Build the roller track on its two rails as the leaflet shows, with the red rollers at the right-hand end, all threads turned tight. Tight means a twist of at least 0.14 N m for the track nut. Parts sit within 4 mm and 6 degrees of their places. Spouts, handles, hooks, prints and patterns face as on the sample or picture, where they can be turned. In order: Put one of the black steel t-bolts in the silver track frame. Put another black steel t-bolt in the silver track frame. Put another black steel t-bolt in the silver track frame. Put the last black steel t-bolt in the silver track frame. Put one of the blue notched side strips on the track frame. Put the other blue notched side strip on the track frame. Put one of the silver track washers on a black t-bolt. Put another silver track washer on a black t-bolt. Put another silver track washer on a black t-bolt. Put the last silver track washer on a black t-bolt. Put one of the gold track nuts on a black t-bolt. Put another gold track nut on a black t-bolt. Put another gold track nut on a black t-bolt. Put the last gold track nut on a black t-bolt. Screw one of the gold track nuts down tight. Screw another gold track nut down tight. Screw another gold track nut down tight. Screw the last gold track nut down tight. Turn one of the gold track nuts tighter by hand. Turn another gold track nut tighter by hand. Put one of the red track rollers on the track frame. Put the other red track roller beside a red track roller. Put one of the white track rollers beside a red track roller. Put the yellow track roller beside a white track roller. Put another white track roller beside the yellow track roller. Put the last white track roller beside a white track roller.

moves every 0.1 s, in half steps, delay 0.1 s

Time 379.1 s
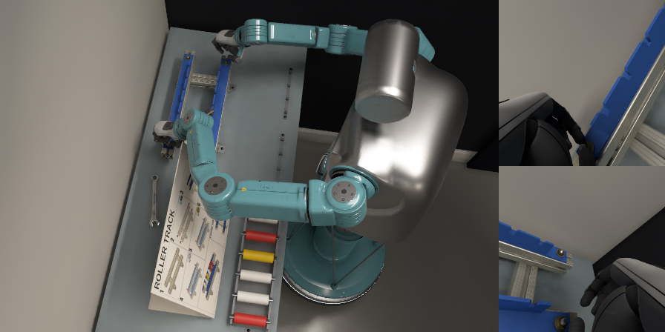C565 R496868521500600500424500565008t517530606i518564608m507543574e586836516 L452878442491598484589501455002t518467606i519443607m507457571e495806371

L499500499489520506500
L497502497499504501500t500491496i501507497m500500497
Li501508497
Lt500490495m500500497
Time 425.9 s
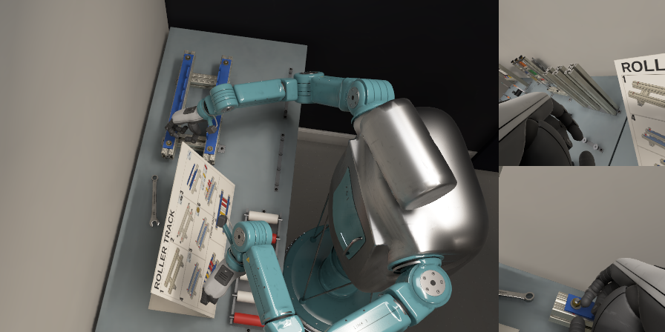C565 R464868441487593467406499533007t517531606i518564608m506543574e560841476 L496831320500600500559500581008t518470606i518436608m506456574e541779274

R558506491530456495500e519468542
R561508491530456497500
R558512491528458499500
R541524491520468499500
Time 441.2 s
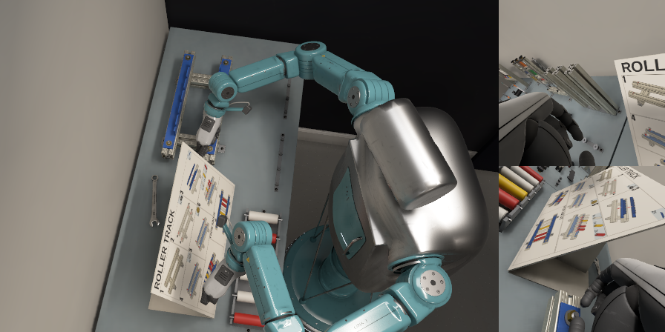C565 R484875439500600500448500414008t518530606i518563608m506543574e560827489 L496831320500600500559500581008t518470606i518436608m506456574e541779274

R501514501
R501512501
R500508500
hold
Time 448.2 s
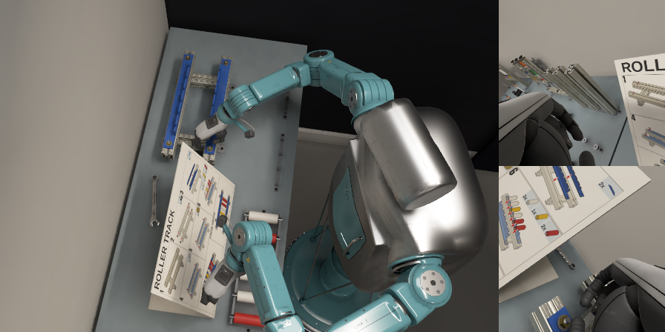C565 R485871439500600500404500472008t517531606i518564608m507544574e567833487 L496831320500600500559500581008t518470606i518436608m506456574e541779274

R500520500
R500508500
hold
hold
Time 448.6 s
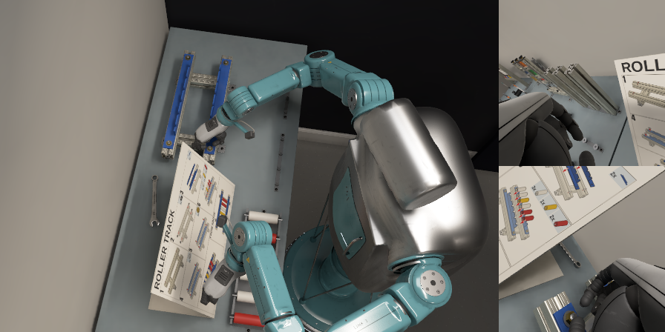C565 R485874439500600500404500470008t517531606i518564608m507544574e568834487 L496831320500600500559500581008t518470606i518436608m506456574e541779274

R500504500
R500510500
R500514500
R500514500
R500514500
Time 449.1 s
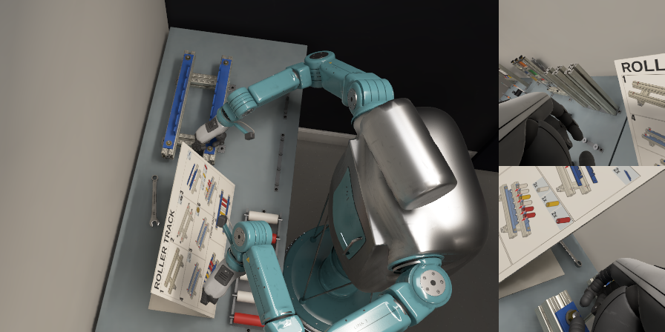C565 R485876439500600500404500471008t517531606i518564608m507544574e568834486 L496831320500600500559500581008t518470606i518436608m506456574e541779274

R500512500
R500508500
hold
hold
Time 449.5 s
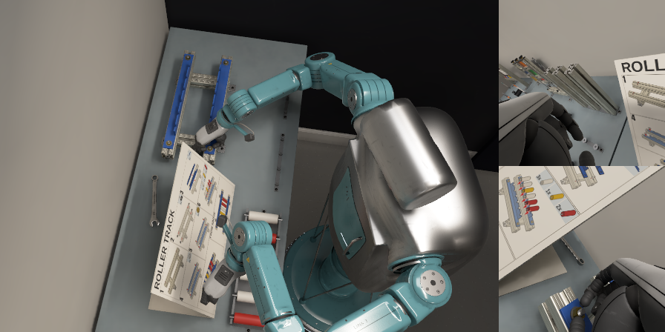C565 R485878439500600500404500471008t517531606i518564608m507544574e569835486 L496831320500600500559500581008t518470606i518436608m506456574e541779274

hold
R500498500500502500500t500505500i500494499
hold
R501500499i500495500
R500502500t500498500i500500499
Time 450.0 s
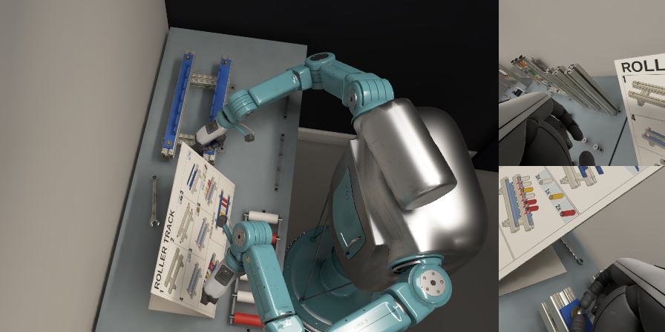C565 R485878439500600500404500471002t517534606i518559608m507544574e569835486 L496831320500600500559500581008t518470606i518436608m506456574e541779274

R500508500t501501498i501498498m500500499
R500512500m500500498
Rt501503498i501497499m500500497
Ri500497500m500500497
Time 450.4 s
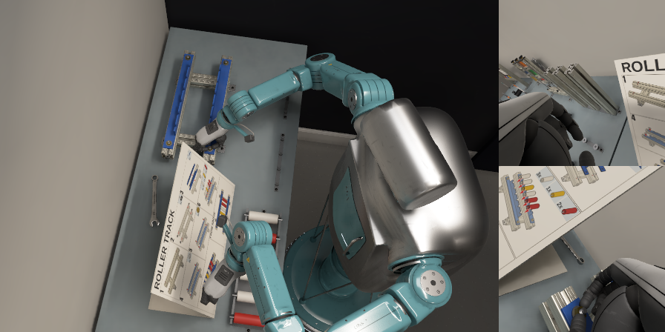C565 R485879439500600500404500471002t518534605i519559606m507544573e569835486 L496831320500600500559500581008t518470606i518436608m506456574e541779274

Rt500503499i500496499m500500497
Rt500504499i500495499m500500497
Rt501505498
Ri501494498
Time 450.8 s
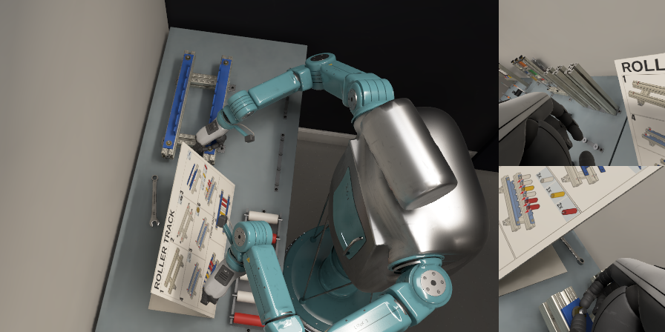C565 R485879439500600500404500471002t518534605i518558607m507544569e569835486 L496831320500600500559500581008t518470606i518436608m506456574e541779274

R500508500501502499500t501506498
R500508500501510499500t501507497i501493497m500500499
R501508501500520500500
R501508501500524500500
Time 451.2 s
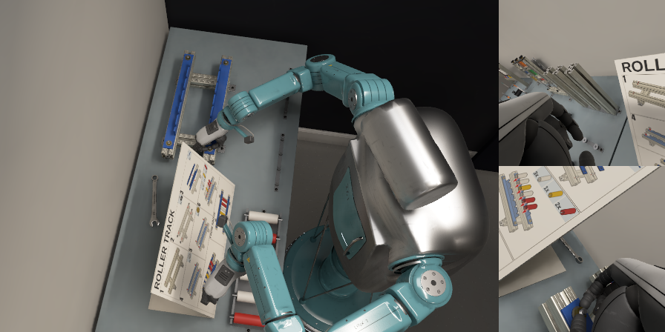C565 R485879439500600500403500476002t517534606i518558607m507544568e569836485 L496831320500600500559500581008t518470606i518436608m506456574e541779274

R501508501501526499500t502508496i502492496
R501508501501526499500
R501508501500526500500t503510496i502491496m500500499
R503508500499526499500
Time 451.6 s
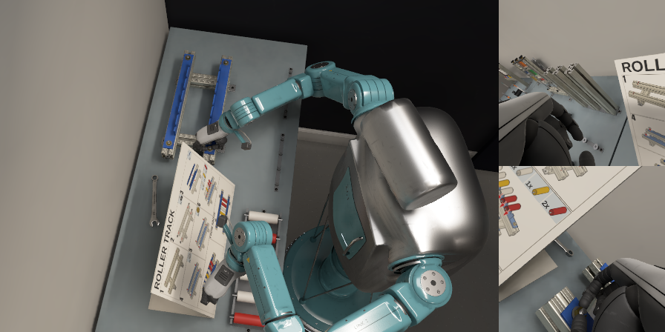C565 R485879439499600500400499492002t517534606i519558607m507544567e570840482 L496831320500600500559500581008t518470606i518436608m506456574e541779274

R503508500500526497500t503511495i501490495m500501499
R503508500500526497500
R503508500501526499500t504512494i500488494m500500499
R501508501501526499500
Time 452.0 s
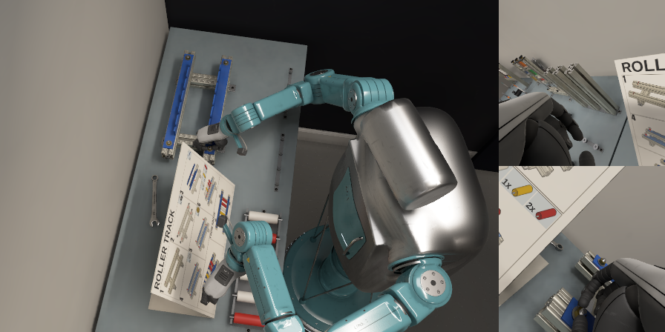C565 R485879439500600500401500512002t515534606i520559607m507544566e570843477 L496831320500600500559500581008t518470606i518436608m506456574e541779274

R501508501501526499500t505513493i502487493m500500499
R503508503499526499500
R503508503499528499500t506514492m500501499
R503508500501528499500t505515492i501486492m500500499
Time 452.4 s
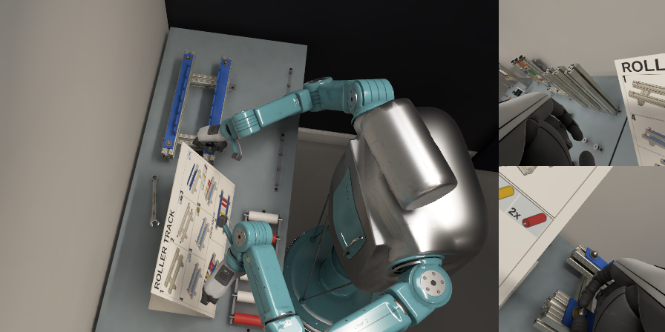C565 R485879439499600499404499529002t516534606i521558607m507544565e569847472 L496831320500600500559500581008t518470606i518436608m506456574e541779274

R501508499501524499500
R503508500500516497500t506516491i501485491m500500499
R501508501
hold
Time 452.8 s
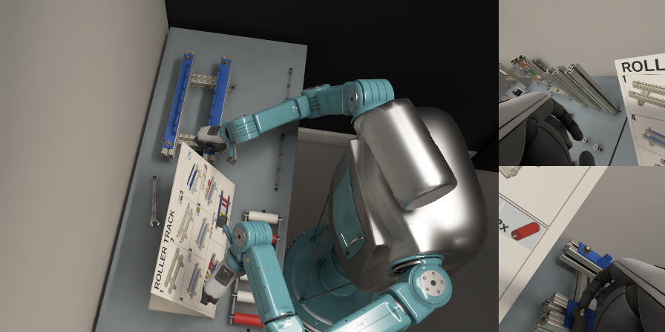C565 R485879439499600500409500542002t514534606i519559607m507544564e567849468 L496831320500600500559500581008t518470606i518436608m506456574e541779274

hold
R503502503500500500500t504509496i502492496
R503498503500496500500t499500500i500499500
R503496503501496499500t500499500i500501500
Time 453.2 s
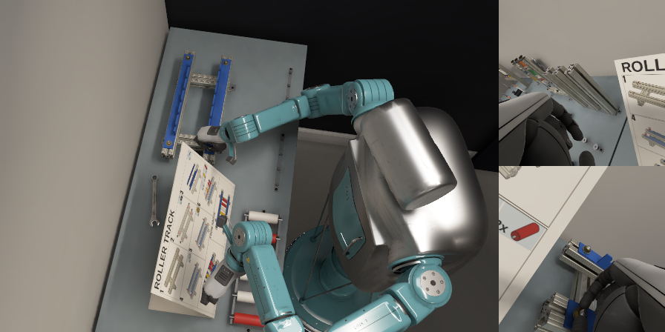C565 R485879439500600500409500541002t515534606i519559607m507545564e567849468 L496831320500600500559500581008t518470606i518436608m506456574e541779274

R501498501501496499500t499498500i499502499
R500500500500490500500t500497501i500503500
R500500500500486500500t500497500
R500498500500490500500t501498500i500502500m500499503
